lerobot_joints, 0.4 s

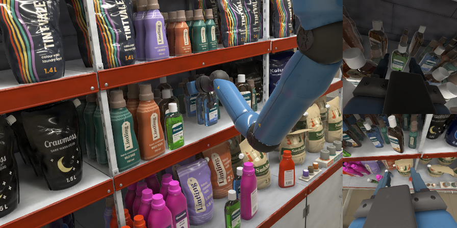R joints 13 16 137 32 -105 -18, 546 -210 550, 72 35 -60, 44 -90 0, 57. L joints -7 31 88 -30 -52 27, 796 219 527, 91 29 -29, 30 -95 0, 57. Torso joints 800. Base. Camera -385 762 810, 89 -37 -28, -40 -91 -8
{"right_j1.pos": 13.3, "right_j2.pos": 16.0, "right_j3.pos": 136.6, "right_j4.pos": 31.6, "right_j5.pos": -104.6, "right_j6.pos": -17.8, "right_grip.pos": 60, "left_j1.pos": -6.7, "left_j2.pos": 31.3, "left_j3.pos": 88.0, "left_j4.pos": -29.9, "left_j5.pos": -51.5, "left_j6.pos": 27.2, "left_grip.pos": 60, "t1.pos": 800.2, "forward.pos": 0.0, "left.pos": 0.0, "turn_left.pos": 0.0}

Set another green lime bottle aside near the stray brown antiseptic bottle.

{"right_j1.pos": 13.3, "right_j2.pos": 16.0, "right_j3.pos": 136.7, "right_j4.pos": 31.7, "right_j5.pos": -104.6, "right_j6.pos": -17.8, "right_grip.pos": 60, "left_j1.pos": -6.4, "left_j2.pos": 34.5, "left_j3.pos": 80.7, "left_j4.pos": -31.3, "left_j5.pos": -47.5, "left_j6.pos": 29.6, "left_grip.pos": 60, "t1.pos": 800.2, "forward.pos": 0.0, "left.pos": 0.0, "turn_left.pos": 0.0}
